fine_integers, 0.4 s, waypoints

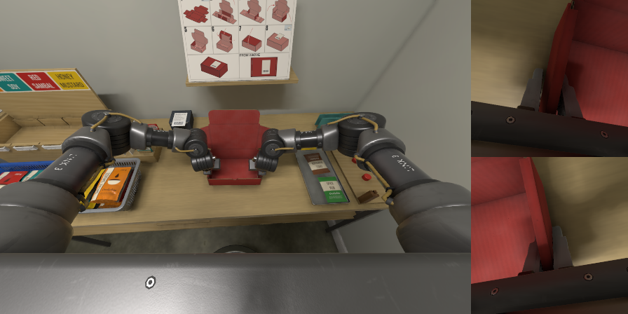R 535 -114 877, 44 -1 -90, 1 -100 1, 10. L 538 121 877, 44 1 -90, 1 -100 0, 20. Base. Head 0 54. Camera 117 0 1535, 59 0 -81, 0 -100 0
53466,-11361,87681,30537,150,7037,1001,53835,12125,87664,-30536,-194,-7132,1967,0,0,0,-6,9428

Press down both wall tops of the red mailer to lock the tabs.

53751,-11854,86319,29701,426,7269,2501,54125,12545,86431,-29662,253,-7510,2466,-2,0,0,-11,9429
